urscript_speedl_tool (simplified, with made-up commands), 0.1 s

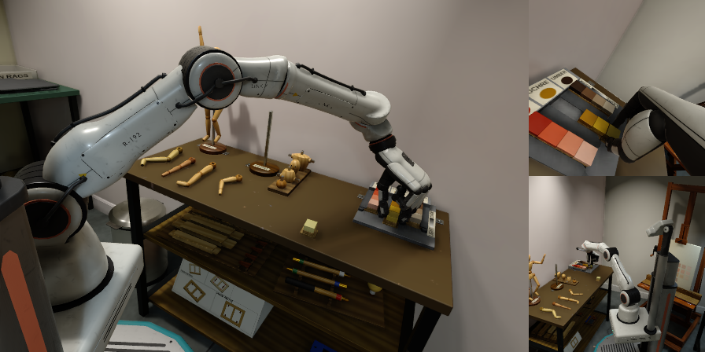R 404 405 700, 0 100 1, 87 1 -49, 11, tips 22 43 176, 23 85 178, 9 64 89, -14 61 79, -31 60 72. Base. Camera 450, 5 43 90, 99 -11 0

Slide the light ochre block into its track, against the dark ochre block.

speedl(in_tool([0.074, -0.009, 0.002, 0.00, 0.00, 0.00]), a=5)
rq_move(255)
set_thumb([0.000, 0.000, 0.000])
set_index([0.000, 0.000, 0.000])
set_middle([0.000, 0.000, 0.000])
set_ring([0.000, 0.000, 0.000])
set_little([0.000, 0.000, 0.000])
set_base([0.000, 0.000, 0.00])
